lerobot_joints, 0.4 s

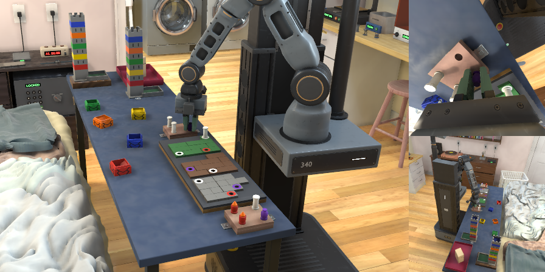R joints 121 26 124 0 30 -96, -133 -317 36, 0 -1 -100, 42 91 -1, 16. Torso joints 358. Base. Camera 1347 -699 707, -87 25 -42, 27 96 3
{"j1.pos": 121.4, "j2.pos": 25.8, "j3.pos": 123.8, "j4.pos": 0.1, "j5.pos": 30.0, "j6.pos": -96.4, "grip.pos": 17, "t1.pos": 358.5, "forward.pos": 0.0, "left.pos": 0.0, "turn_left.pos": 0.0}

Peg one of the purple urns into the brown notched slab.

{"j1.pos": 121.3, "j2.pos": 24.3, "j3.pos": 123.9, "j4.pos": 0.1, "j5.pos": 31.4, "j6.pos": -96.4, "grip.pos": 0, "t1.pos": 358.5, "forward.pos": 0.0, "left.pos": 0.0, "turn_left.pos": 0.0}
